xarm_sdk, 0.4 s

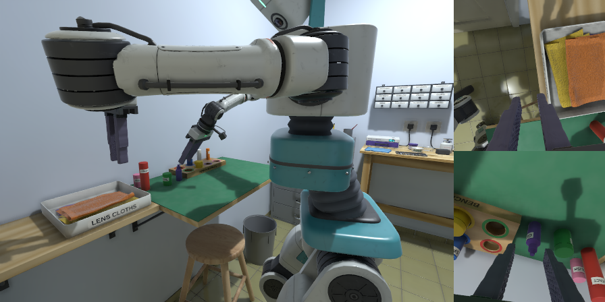R 534 -190 101, 57 -6 -82, 10 100 -1, 44. L 514 193 202, 7 -2 -100, 94 -32 7, 25. Base. Camera 71 628 336, 31 -93 -21, -95 -31 -1
right.set_servo_cartesian([533.7, -190.3, 101.3, -179.5, 34.9, 174.6])
right.set_gripper_position(294)
left.set_servo_cartesian([514.3, 193.2, 202.2, 176.0, 0.1, 71.1])
left.set_gripper_position(168)
base.move(0.0, 0.0, 0.0)

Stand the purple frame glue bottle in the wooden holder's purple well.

right.set_servo_cartesian([556.6, -186.2, 64.8, -180.0, 34.9, 175.0])
left.set_servo_cartesian([514.2, 192.9, 202.4, 175.9, 0.1, 71.1])
